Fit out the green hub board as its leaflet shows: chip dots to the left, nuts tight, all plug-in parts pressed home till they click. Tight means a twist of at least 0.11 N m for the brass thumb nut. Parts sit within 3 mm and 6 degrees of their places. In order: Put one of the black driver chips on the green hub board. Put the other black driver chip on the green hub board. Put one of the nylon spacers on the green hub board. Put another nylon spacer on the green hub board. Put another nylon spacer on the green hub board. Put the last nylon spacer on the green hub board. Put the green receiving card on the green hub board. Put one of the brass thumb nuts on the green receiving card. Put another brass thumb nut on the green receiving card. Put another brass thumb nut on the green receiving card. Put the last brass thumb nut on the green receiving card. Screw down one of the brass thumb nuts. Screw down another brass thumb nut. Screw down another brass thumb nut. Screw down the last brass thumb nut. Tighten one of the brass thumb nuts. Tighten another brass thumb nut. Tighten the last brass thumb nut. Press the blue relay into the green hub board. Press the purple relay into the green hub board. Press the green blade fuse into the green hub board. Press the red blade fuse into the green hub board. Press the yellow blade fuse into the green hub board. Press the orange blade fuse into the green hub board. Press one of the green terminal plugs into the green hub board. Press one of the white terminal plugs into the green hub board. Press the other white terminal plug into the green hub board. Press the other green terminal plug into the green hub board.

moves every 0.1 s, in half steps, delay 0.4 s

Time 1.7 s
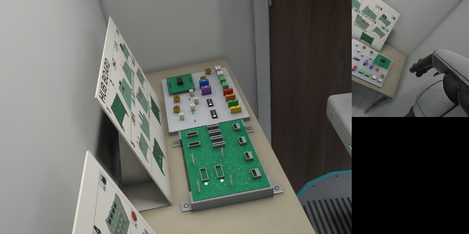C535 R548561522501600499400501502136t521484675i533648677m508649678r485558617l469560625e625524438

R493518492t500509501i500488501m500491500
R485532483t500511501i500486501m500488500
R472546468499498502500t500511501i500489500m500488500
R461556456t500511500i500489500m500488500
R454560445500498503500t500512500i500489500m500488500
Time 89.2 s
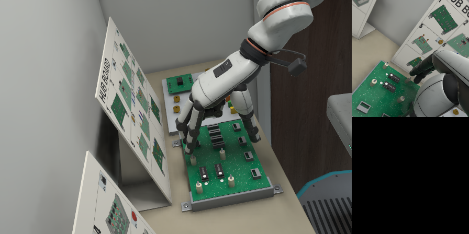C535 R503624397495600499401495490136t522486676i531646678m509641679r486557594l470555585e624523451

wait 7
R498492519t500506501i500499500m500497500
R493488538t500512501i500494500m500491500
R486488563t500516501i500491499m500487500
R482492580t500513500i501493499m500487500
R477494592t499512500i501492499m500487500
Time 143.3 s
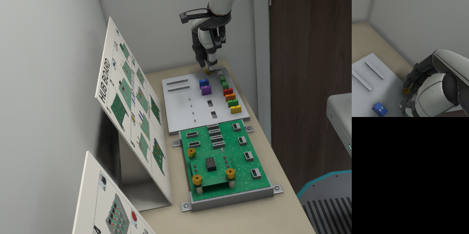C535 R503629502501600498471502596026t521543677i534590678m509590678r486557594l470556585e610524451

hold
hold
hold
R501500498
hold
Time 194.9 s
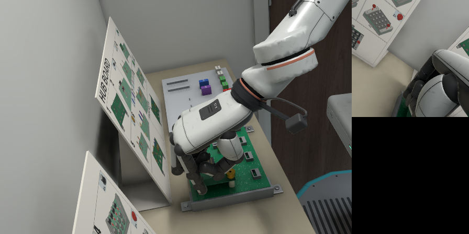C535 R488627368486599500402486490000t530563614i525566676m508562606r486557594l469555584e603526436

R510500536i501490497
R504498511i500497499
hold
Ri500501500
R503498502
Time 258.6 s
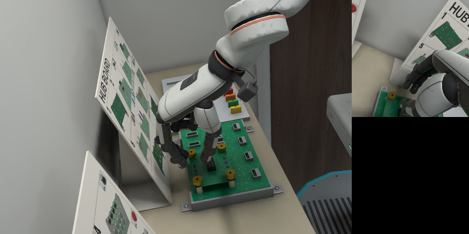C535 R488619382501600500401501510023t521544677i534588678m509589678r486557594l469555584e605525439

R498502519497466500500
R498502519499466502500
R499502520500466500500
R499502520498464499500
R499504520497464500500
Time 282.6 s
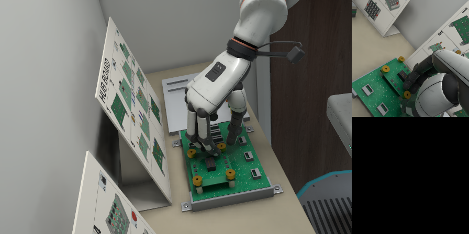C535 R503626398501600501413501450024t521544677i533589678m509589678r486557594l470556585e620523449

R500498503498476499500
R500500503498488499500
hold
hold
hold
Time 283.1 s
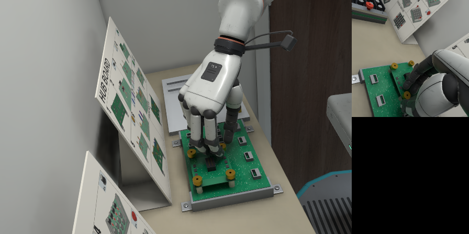C535 R503626397500600501435501424024t521544677i533589678m509589678r486557594l470556585e614523447

R502502501t500505500i500495500m500495500
R502504501
Rt500505500i500495500m500495500
R502500501t500505500i500495500m500495500
Rt500500499i500495500m500495500
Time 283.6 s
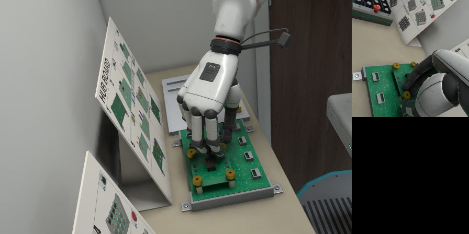C535 R503626398501600500437501422022t521545677i533588678m509588678r486557594l470556585e614523447

Ri500494500m500494500
Rt501512497i499495498m500496498r500500498l500500499
R502500501500502500500t502524493i498491496m499492495r500500496l500500496
R503500502501518498500t504533489i497488494m499488493r500500496l501500496
R503498500500534500500t503530489i497487495r500500496l501501496
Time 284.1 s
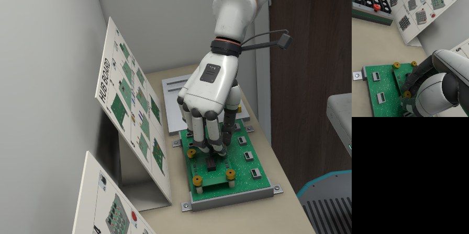C535 R503627397501600500437501422012t521548677i534581679m509581679r486557594l470556585e613523447

R501498498500542500500t503529489i497485495m500488494r500500496l501501496
R501498498502542501500r500501496
R501498498502540501500t506529489m499487494r500501496l501501497
R501498498500538503500i497487495r500501496l500501497
R500498500500536503500
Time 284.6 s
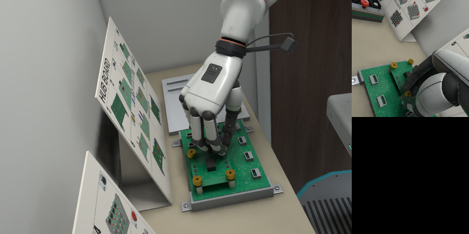C535 R504627398502600500422501437007t519552676i533580678m508580677r486557588l470557579e617523448

R500498500502536501500t511529489i498489495m500485493r500501496l500501497
R498498499500536500500
R498498499500540500500
R500498500502542501500t514529489i497491496m499483492r499502498l500501498
R500498497502542501500
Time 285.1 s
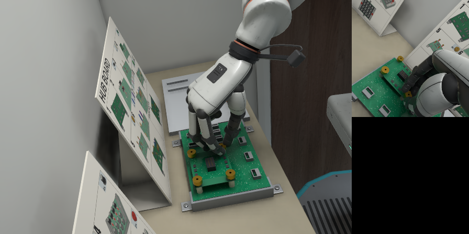C535 R504627397501600500405501468006t515553676i533577677m508582678r486558583l469558575e622523449

R498498499501548498500t517529489r499502499
R498498499501560498500
R496498499500570500500t521529489m499482491r500502500
R496496499502578501500
R495496496503574500500t522529489i497489495m499485492
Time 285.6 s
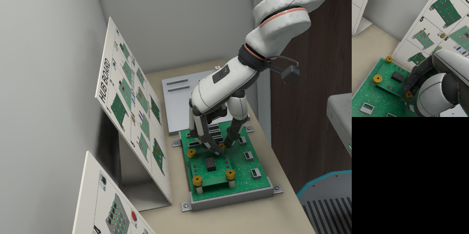C535 R504627397501600500400501507005t511553675i534576676m509583678r486560580l469560572e619523448

R497498498501546498500
R496498499501516498500
Rt521530488i497491496m499482491
hold
Rt514522493i498494498m499487494
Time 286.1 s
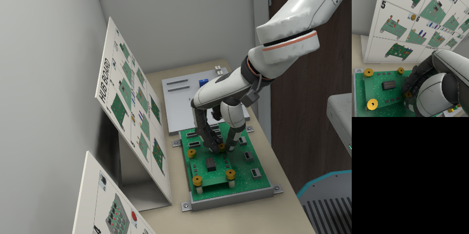C535 R503627397499600500422500562006t514553676i534576676m509583678r486561580l469560572e609524440

Rt504506498i499498499m499496498
Rt500499500i500501500m499500500
Rm500501500
Rt502499500i501503500m500502500
R502498501t502499500i500503500m500503500
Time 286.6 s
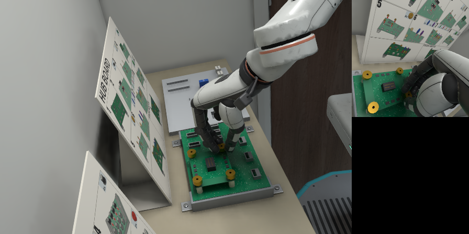C535 R503627397500600501422499563007t514552676i534577676m509583678r486561580l469560572e608524439

Rt504495500i500508501m500506500r500499502l500499502
Rt507494500i500508501m500504500r500497505l500498505
Rt508495501r500495507l501496506
Rt505499501i500504501r500498508l501498507
hold
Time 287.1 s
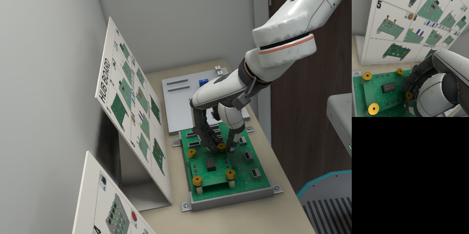C535 R502626396500600500422499563015t514547676i534581676m509587678r486561580l469559572e608524439

R503496505r500500506l500500504
R505494507r500500503
R503494505r500500503l501500502
Rr500500502l501500502
Rl501500502
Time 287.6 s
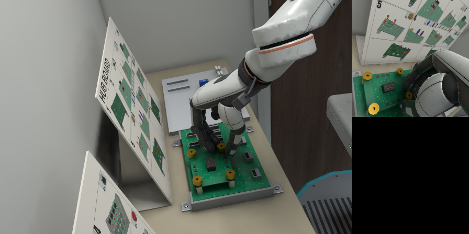C535 R503626397500600501422500563024t521544677i534588678m509589678r486558590l469556581e608524439

hold
R500496503
R500488503
R502480501
R502478501
R502480501
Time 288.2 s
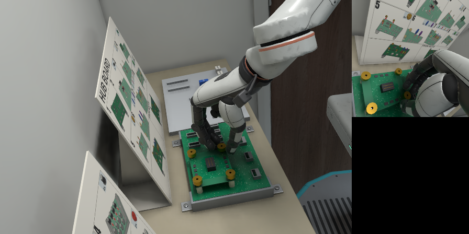C535 R503625397500600500422500563023t521544677i534588678m509589678r486557594l470556584e608524440

R500488503
hold
hold
R502498501
Rt500498500i500504501m500498499
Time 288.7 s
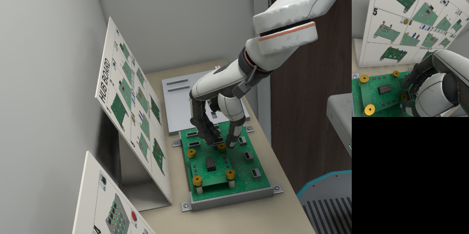C535 R503621397500600500422500563023t521544677i534588678m509589678r486557594l470556584e610524441

Rt500484502i499520504m499486488
Rt500463503i495540504m498473464
Rt500453500i489551498m500474442
Rt500457496i490539494m500490447
Rt501473495i495521494m501498469
Ri497507497m501499489
Rm501500493
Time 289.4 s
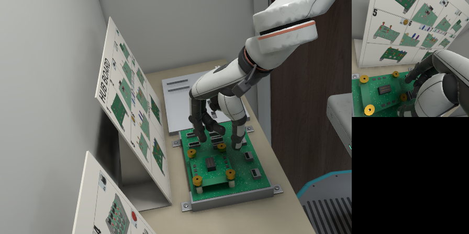C535 R503621397500600500422500563062t521511680i529627682m507562642r486557594l470556584e609524441

Rt500499500i498501500
hold
hold
hold
R501494518500496500500t500506502i500495502
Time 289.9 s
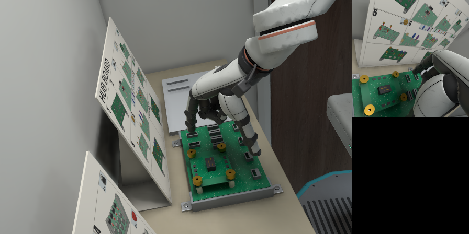C535 R503621397500600500422500563100t522484675i522648676m509562606r486557594l470556584e609524441

R499488540500490500500t500511501i500490502
R499488566498484499500t500513501i500489502
R498494583498480499500t500511500i500491500
R497498597499476502500t500510500i500496498
R497500603500476503500t500512500
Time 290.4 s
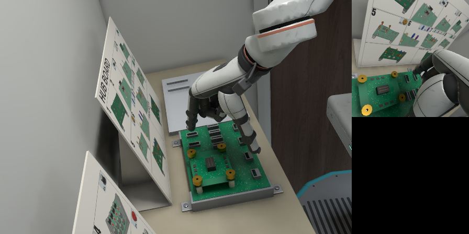C535 R503620401500600501420500560091t522490677i522642678m509562606r486557594l470556584e612524443

R496500607500474503500t500512500i500495499
R495502606502474501500t500511500i500490500
R496504607502474501500t500510500i500488500
R496506607500476503500t500510500i500489500
R497506597500478503500t500509500i500489500
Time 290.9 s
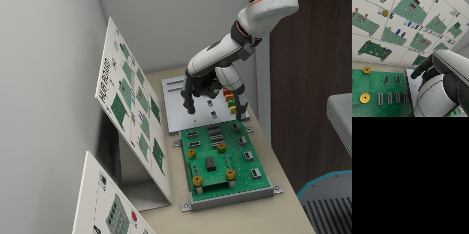C535 R502620426501600499409501541066t522509677i522630678m509562606r486557594l470556584e627524451

R497506587502480501500t500509500i500488500
R496506582502480501500t500509500i500488500
R496506582502482501500t500509500i500488500
R496508579502482501500t500509500i500488500
R497510580502480501500t500508500i500494500
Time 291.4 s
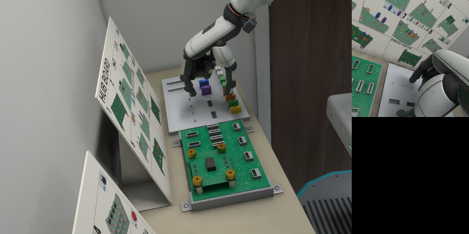C535 R501622452501600499402501518043t522523677i522612678m509562606r486557594l470556584e632524448

R495512583502480501500t499504500i499495500
R496512576502482501500t500500499
R497514567502484501500t500503499i500493499m500500498r500500499l500500499
R498512550502488501500t500501500i500499500m499500500r499500500l500500501
R499512533500492500500m500500501
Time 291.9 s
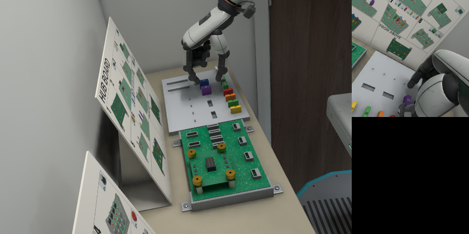C535 R500624473501600499400501500023t522535677i522598678m509562605r486557594l470556584e624523447

R502510517
R502506507
Rr501500500
hold
hold
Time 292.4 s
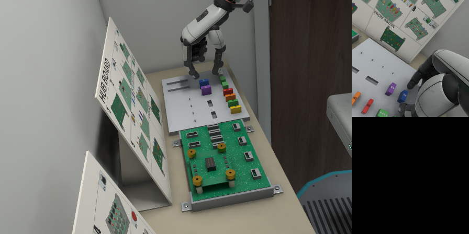C535 R500628485501600498401500490021t521536677i522596679m509562606r485557594l469556585e616523450

hold
hold
R501500498
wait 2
R498500499
R494514498
R488530498
R488532498
R493524499
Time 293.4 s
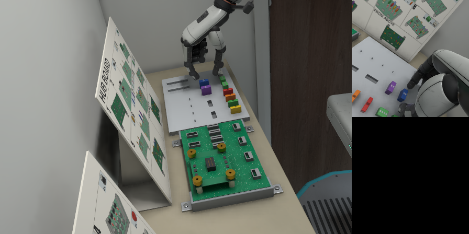C535 R500628485501600499401500490022t521536677i522596679m509562606r486557594l470556585e616523450

R500512500502500501500
hold
hold
R500498500
hold
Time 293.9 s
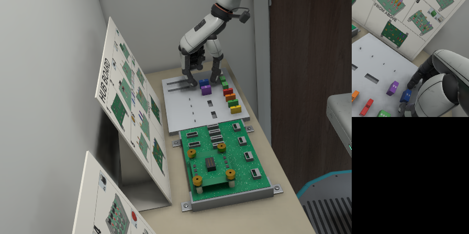C535 R497635485501600499401501490022t521536677i522596679m509562606r486557594l470556585e612524452

hold
Rt500505500i500493500
R499498502
Rt500505500i500493500
Rt500505500i501493500
Rt499500500i501493500
Rt500502499i501495498m500500499l501500499
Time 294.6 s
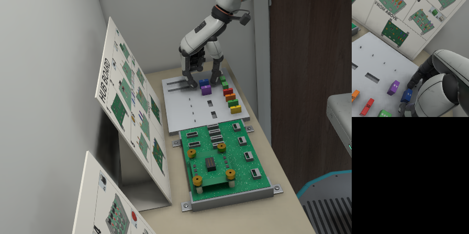C535 R497635485501600499401501490018t522538677i522593679m509562606r486557594l470556585e612524452

Rt501507498i501492497m500500497r500500497l501500497
Rt501514496i501489496m500499495r500500496l501500496
Rt501515496r500500496
Ri501488497m500500495r500500496l501501496
Rm500500495r500500496
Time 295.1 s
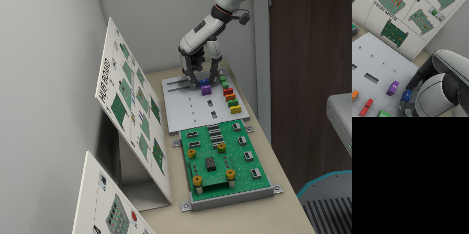C535 R497635485501600499401500490013t521540677i522587679m509562605r486557594l470556585e612524452

Ri502487496r499500496l501501497
Rm500500496r499501496l500500497
Rm500500496r500501496l500500497
Rt501512497m500500496r500501496l500501497
Rm500500496r500501496l500501497
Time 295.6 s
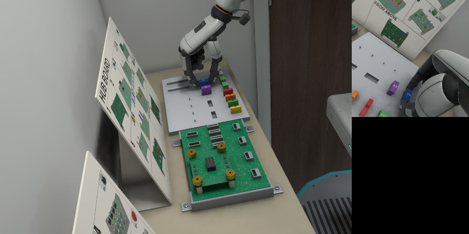C535 R497635485501600499401501490011t521542676i522587679m509562598r487557587l471557579e612524452

Rm500501496l500501497
hold
Rm500501498r499502499l500501499
hold
hold
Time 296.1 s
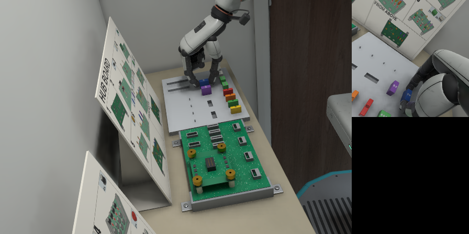C535 R497635485501600499401501490011t521542676i522587678m509562592r486558582l469558574e612524452

R502494501m500501499r500502499
R502486501
R500480500
R501476498
R501474498
R502476501
